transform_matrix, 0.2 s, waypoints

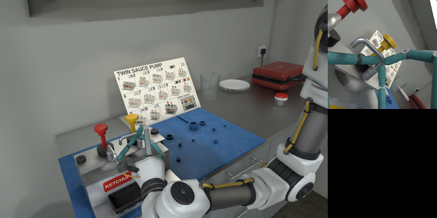R 472 -363 190, 24 -95 21, -93 -17 33, 7, tips 0 -11 167, 7 5 167, -8 4 167. Base. Camera 381 203 525, 1 -90 -43, -100 2 -6
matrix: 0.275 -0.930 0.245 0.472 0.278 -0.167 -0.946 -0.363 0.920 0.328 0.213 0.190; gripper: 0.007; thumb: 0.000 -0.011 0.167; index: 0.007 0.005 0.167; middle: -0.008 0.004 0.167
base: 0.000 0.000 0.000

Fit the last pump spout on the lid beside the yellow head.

matrix: 0.275 -0.930 0.245 0.472 0.278 -0.167 -0.946 -0.363 0.920 0.328 0.212 0.190; gripper: 0.000; thumb: 0.000 -0.008 0.166; index: 0.005 0.002 0.165; middle: -0.007 0.002 0.166
